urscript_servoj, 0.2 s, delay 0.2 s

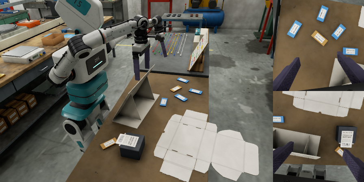R joints 134 10 -110 67 134 -98 52, 469 -50 1209, 0 0 -100, 0 -100 0, 128. L joints 112 86 -88 98 -85 96 -146, 436 490 1095, 29 -6 -95, 33 -93 16, 96. Torso joints 379. Base. Camera 842 -924 1700, -36 76 -54, 92 40 -5
servoj([2.3357, 0.1700, -1.9248, 1.1686, 2.3319, -1.7088, 0.9141]) # right
rq_move(0) # right
servoj([1.9609, 1.4998, -1.5405, 1.7074, -1.4849, 1.6780, -2.5551]) # left
rq_move(64) # left
set_torso([0.379])
set_base([0.000, 0.000, 0.0000])

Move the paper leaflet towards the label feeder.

servoj([1.8911, 1.5555, -1.5790, 1.8043, -1.6407, 1.5790, -2.6449]) # left
